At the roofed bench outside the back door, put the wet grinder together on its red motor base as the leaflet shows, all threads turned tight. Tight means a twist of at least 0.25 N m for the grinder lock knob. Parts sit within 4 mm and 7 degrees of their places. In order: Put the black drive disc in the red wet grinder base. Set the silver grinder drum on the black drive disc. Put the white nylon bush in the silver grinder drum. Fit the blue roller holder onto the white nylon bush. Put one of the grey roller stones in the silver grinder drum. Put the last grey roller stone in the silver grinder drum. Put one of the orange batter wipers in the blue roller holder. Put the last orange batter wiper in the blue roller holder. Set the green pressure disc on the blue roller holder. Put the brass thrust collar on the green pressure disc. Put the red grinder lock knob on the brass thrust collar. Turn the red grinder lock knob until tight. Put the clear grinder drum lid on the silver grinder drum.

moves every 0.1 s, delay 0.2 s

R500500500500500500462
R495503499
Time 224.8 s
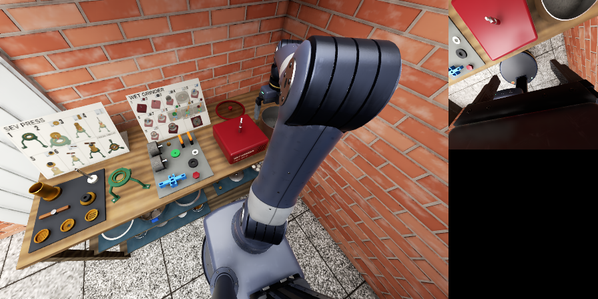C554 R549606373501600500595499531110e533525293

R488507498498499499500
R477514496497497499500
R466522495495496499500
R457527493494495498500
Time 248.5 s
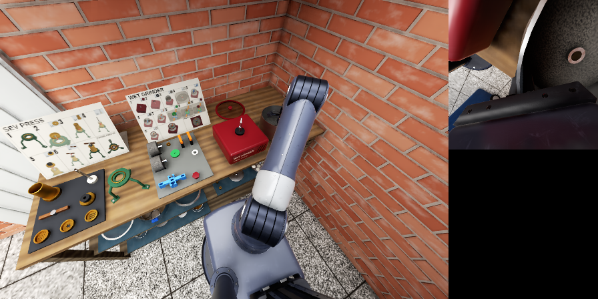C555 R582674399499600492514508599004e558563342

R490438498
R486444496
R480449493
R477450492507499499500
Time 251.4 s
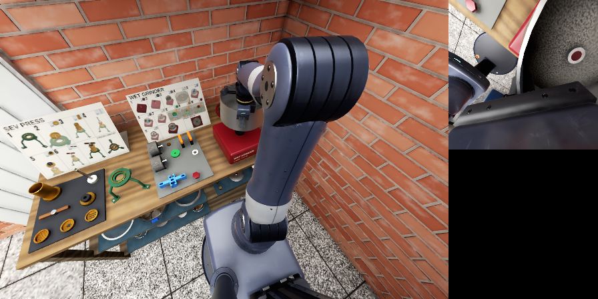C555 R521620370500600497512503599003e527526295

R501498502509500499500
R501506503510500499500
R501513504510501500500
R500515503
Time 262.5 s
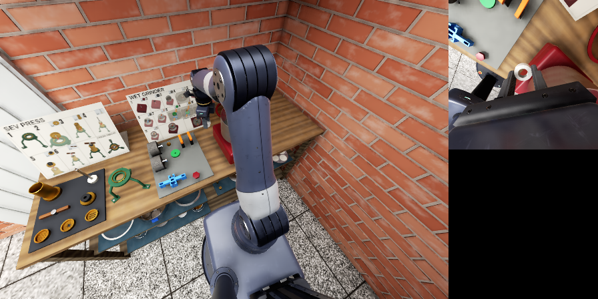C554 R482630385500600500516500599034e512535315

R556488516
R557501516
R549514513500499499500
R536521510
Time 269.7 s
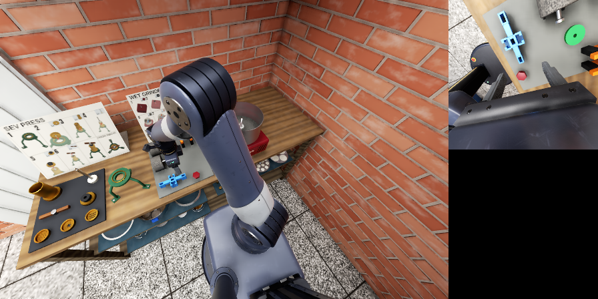C554 R444657338501600500463500593078e490537303

R490515493500498501500
R495508496
R498504497
R500501499
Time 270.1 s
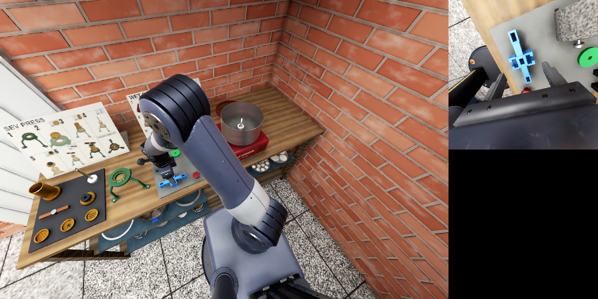C554 R437669332500600500458500591078e481544305

hold
R501500500
hold
hold
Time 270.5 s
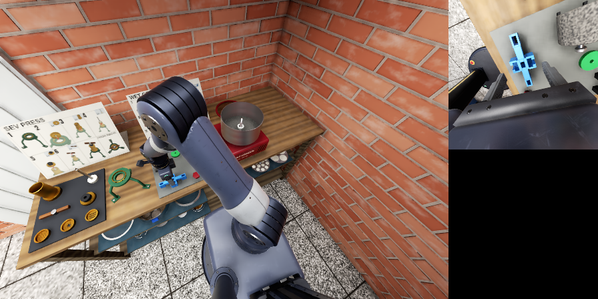C554 R436670331500600500458500591078e480544305

hold
hold
hold
R502499501
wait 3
R500507499
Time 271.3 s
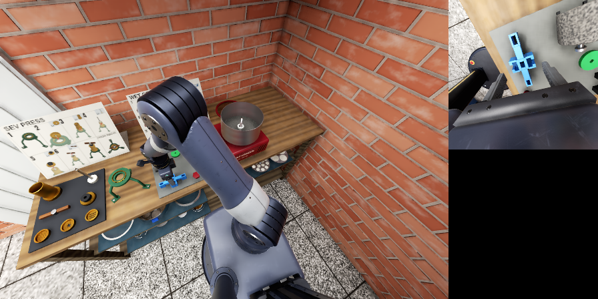C554 R436670332500600500458500591078e480544305

R499515499500499500500
R499521499
R501523500
R502519500
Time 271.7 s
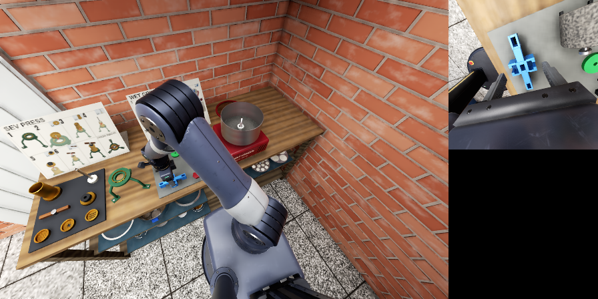C554 R435673331500600500458500591078e478546306

R501512500
R501506500
R501503500
R501501500
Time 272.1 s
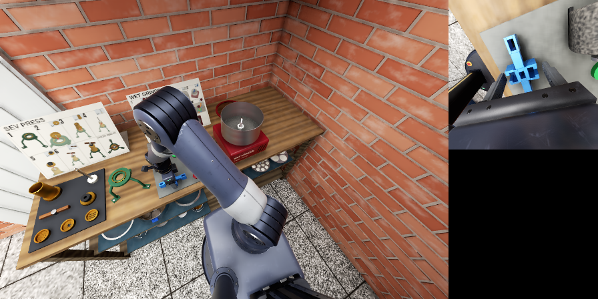C554 R435681331500600500457500590078e474551308

hold
hold
R501499500500500500460
R501499499500500500460
R501499499500500500460
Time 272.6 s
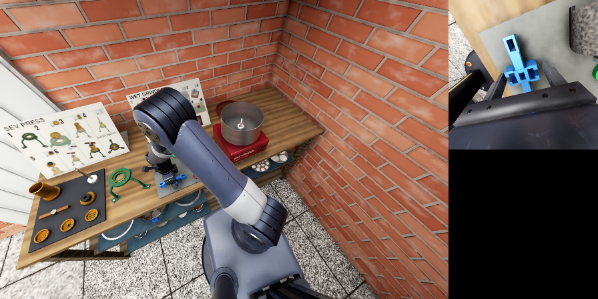C554 R435682331500600500457500590078e473552309

R501499500500500501460
R501500500500500501460
R501500500500500500490
R501500500500500500490
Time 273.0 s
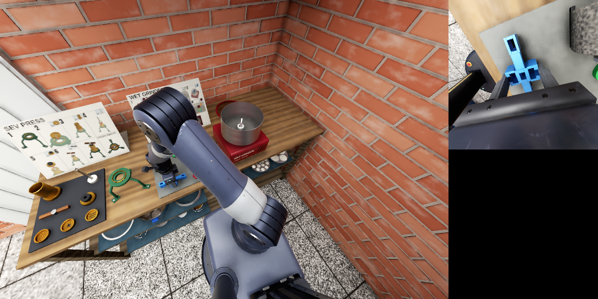C554 R435682331500600500458500591060e473552309

R501500500500500500490
hold
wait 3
R502490501500501501500
R505479503500503501500
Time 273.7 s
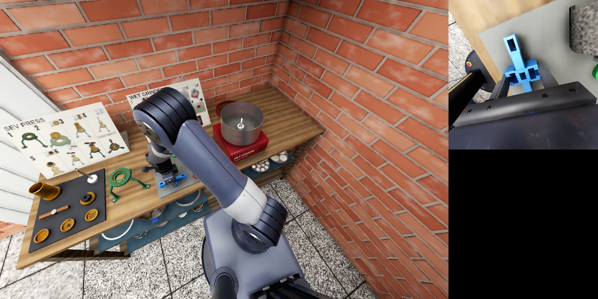C554 R435682331500600500458500591059e473552309

R515469509500507500500
R524462516500512499500
R530457521500515500500
R533454524500517500500
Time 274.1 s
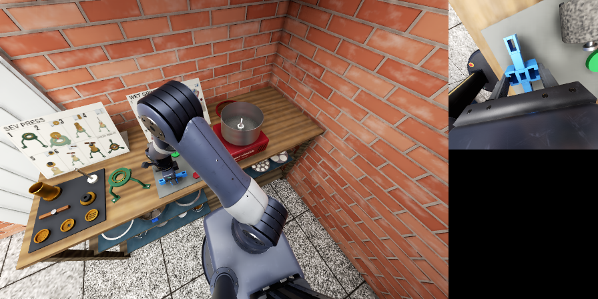C554 R437677333500600500461500592059e479547307

R536453526500518500500
R537456526500519499500
R538457527500519499500
R539458529500520499500
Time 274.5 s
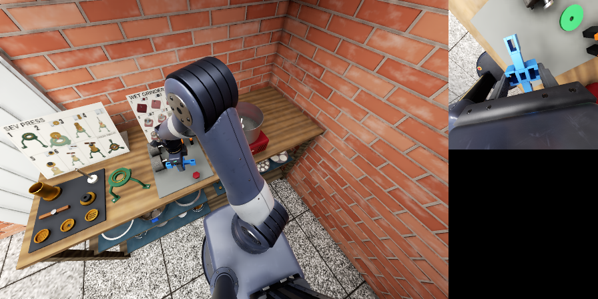C554 R452655344499600500487500599059e495536305

R541461530500521499500
R542463531500521500500
R544466532500521500500
R546469533500522499500
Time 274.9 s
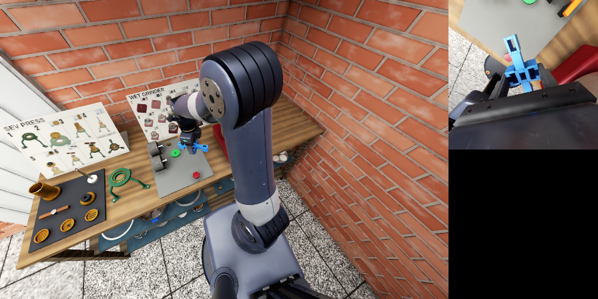C554 R466640354500600500513500599059e509530301

R547473535500524499500
R548478536500524499500
R549484536500524499500
R551489537500524499500
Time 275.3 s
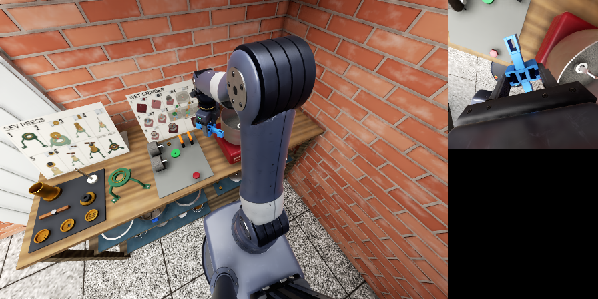C554 R488624370499600500549501587059e518528301

R550495536500524500500
R546502533500522500500
R539510528501518499500
R531517522501514499500
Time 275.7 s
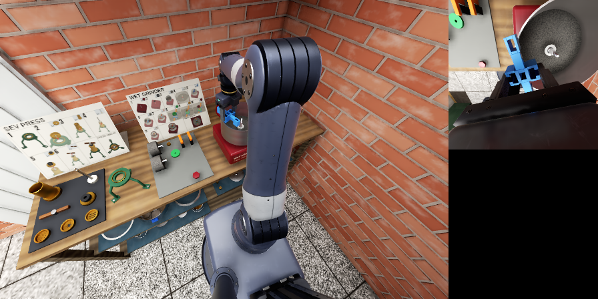C554 R506619384500600499573501568059e523530309

R521517515500509500500
R512513509500505500500
R506508504
R504505502
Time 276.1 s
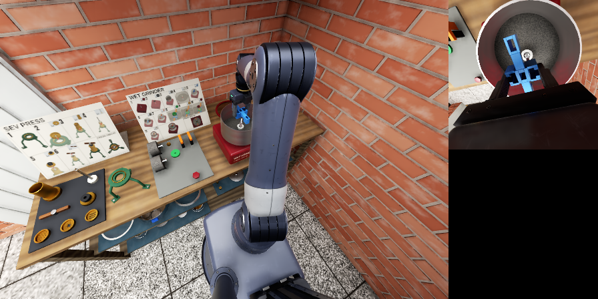C554 R522624395499600499588501547059e527535318

R502501500501501500500
hold
R500499499500500500500
hold
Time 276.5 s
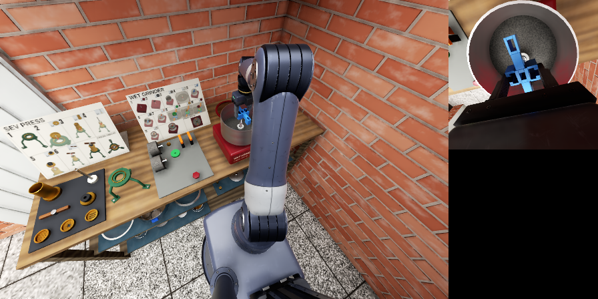C554 R524628397500600499589501545059e528536320

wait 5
R500499499
hold
R499499498
hold
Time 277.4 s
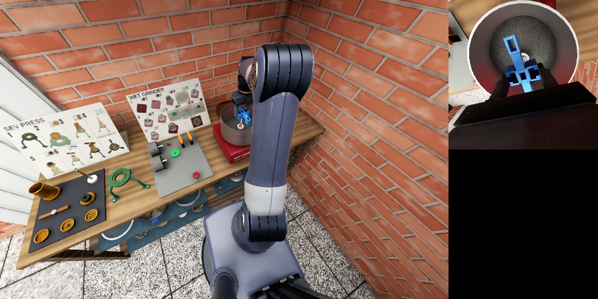C554 R524628397500600500590501544059e528536320

hold
hold
R500507498499500499500
R500515497498500499500
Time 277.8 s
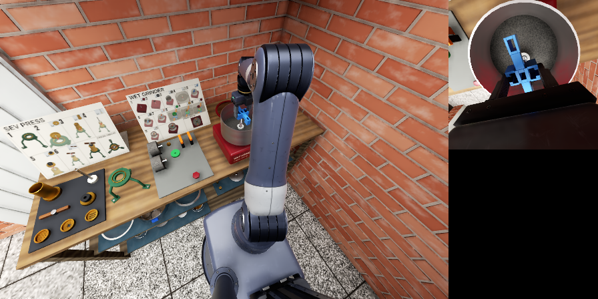C554 R524628397500600500590501544059e528536320

R500520498
R500524499
R500534499
R500541498
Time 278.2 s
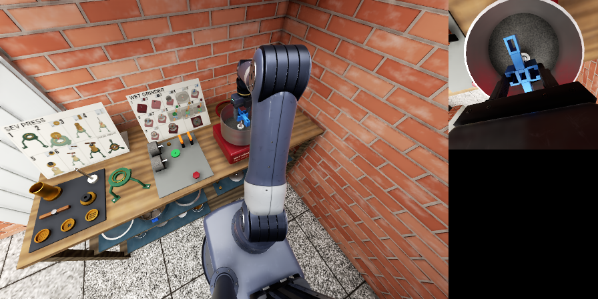C554 R524630398501600499590499544059e527537322

R499530499
R499515497
R499510498
R498506498
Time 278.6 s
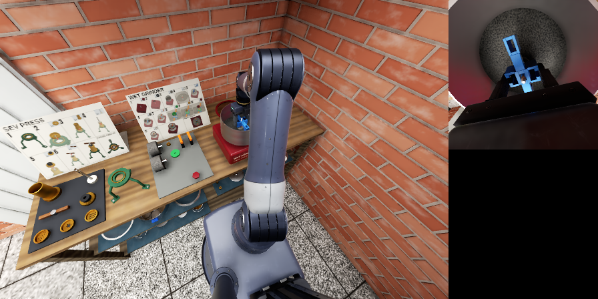C555 R524643397501600498590500544059e527540326

hold
hold
hold
R500499499500500500500
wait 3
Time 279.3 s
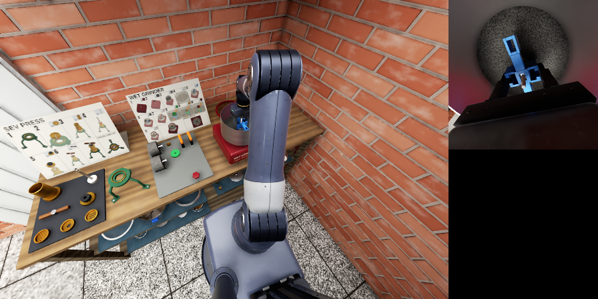C555 R524645397501600498590500544059e527541327

R500499499
hold
hold
hold
R500499499500500500513
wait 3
R501497499
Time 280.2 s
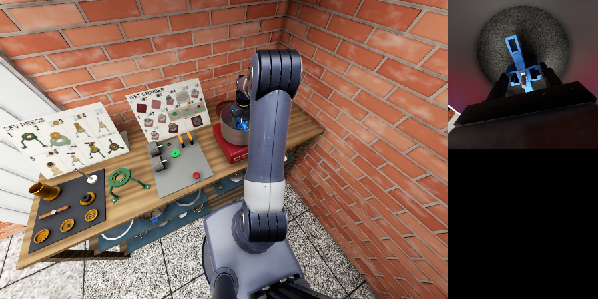C554 R524645397501600498590500544072e527541327

R500488499
R498476499500499500500
R496461498500494500500
R492452496501488499500
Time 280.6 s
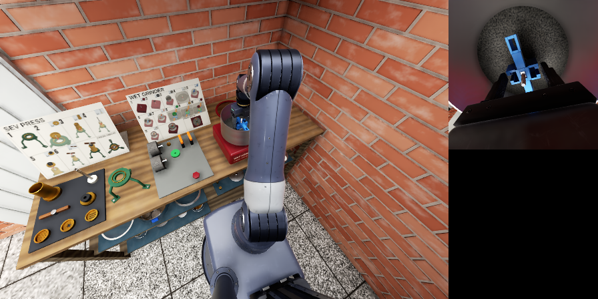C555 R524643397501600498590500544072e527540326

R480455491501482499500
R466467485501479499500
R452485480502477498500
R443500476502477499526
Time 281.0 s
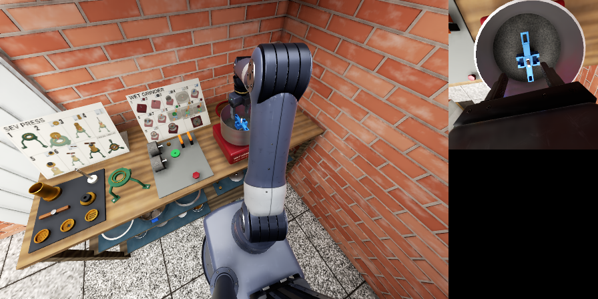C554 R519625395502600499581499559072e525535318

R437510473502477499500
R438513474502478499500
R438514474502478500500
R438515473501478500500
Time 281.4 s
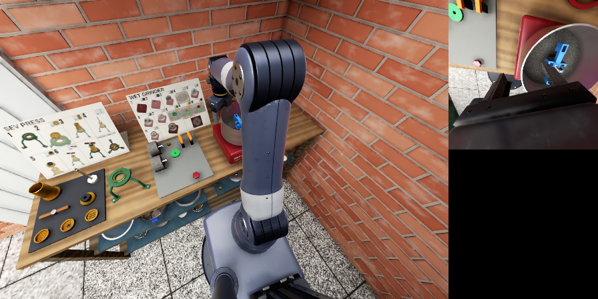C554 R496623385504600504556495583083e518531310

R439515474502479500500
R438515474502479501500
R438515474502478501500
R439518475502478501500
